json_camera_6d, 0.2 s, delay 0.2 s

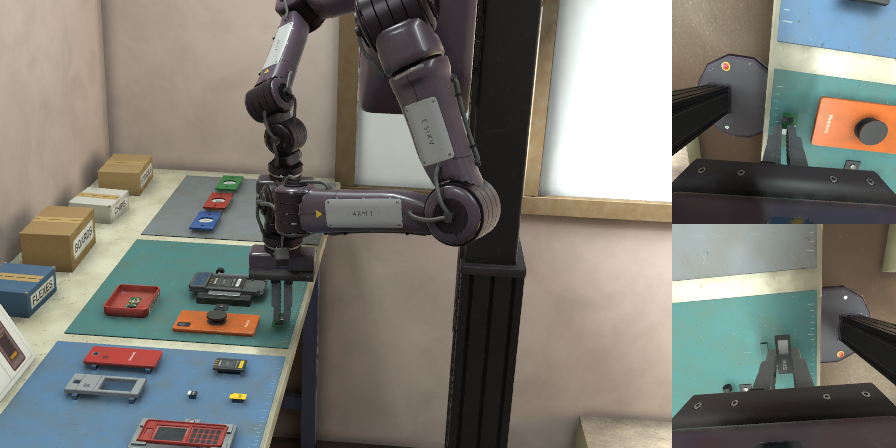R -103 23 1944, -3 93 36, 100 6 -8, 19. L -95 157 1692, -3 93 36, -100 -5 4, 6. Base. Camera 775, 3 -93 -36
{"right": {"position": [-0.103, 0.023, 1.944], "rotation": [0.091, -0.352, 0.931, 0.996, 0.056, -0.076], "gripper": 0.019}, "left": {"position": [-0.095, 0.157, 1.692], "rotation": [-0.053, 0.354, -0.934, -0.998, -0.045, 0.039], "gripper": 0.006}, "base": [0.000, 0.000, 0.000]}

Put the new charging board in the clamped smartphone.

{"right": {"position": [-0.102, 0.023, 1.944], "rotation": [0.091, -0.352, 0.932, 0.996, 0.056, -0.076], "gripper": 0.000}, "left": {"position": [-0.112, 0.110, 1.730], "rotation": [-0.063, 0.355, -0.933, -0.998, -0.049, 0.049], "gripper": 0.000}, "base": [0.000, 0.000, 0.000]}
